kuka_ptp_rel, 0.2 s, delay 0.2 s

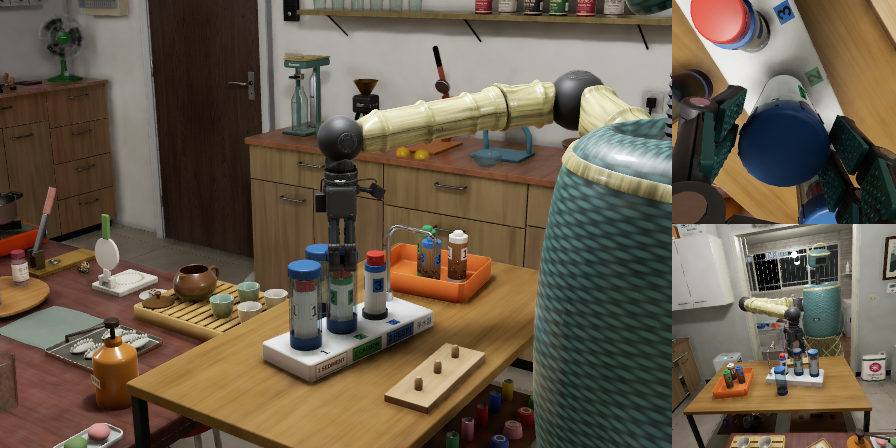R joints 104 31 79 102 101 84 -162, 724 -26 1082, 0 -1 -100, -78 63 0, 70. Torso joints 712. Base. Camera -454 936 1616, 74 -60 -29, -63 -78 -1

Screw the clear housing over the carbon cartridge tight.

PTP_REL {A1 -0.08, A2 0.06, A3 -0.01, A4 -0.03, A5 -0.03, A6 -0.07, A7 -0.33}
GRIP(50.1)
